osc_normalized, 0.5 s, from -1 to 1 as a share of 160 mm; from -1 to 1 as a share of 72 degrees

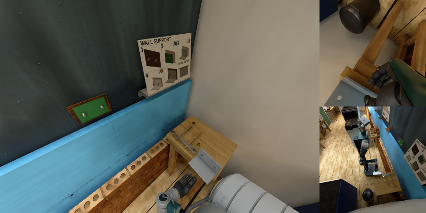R 196 -330 804, 6 -96 27, 4 -27 -96, 23, tips 15 28 124, 21 66 125, 4 66 125, -13 66 122, -27 68 110. Base. Head -32 40. Camera 122 -48 1542, 65 -40 -64, -53 -85 0

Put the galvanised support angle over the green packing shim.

[-0.017, -0.008, 0.000, -0.003, 0.011, 0.002, 0.52, 0.000, 0.000, 0.000, 0.000, 0.000, 0.000, 0.000, 0.000, 0.000, 0.000, 0.000, 0.000, 0.000, 0.000, 0.000, 0.000, 0.000, 0.000, 0.000, 0.000]
